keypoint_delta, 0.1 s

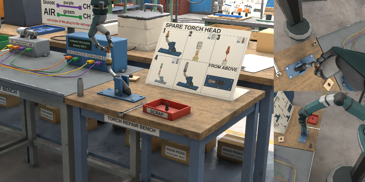R -117 384 1803, 58 80 -14, -78 60 19, 5, tips 12 34 123, 24 57 125, 6 50 122. Base. Camera 582, 0 30 95, 100 -1 0

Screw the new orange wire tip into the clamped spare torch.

R518501533458503430473497442t506512497i498490497m500498500 B500500500
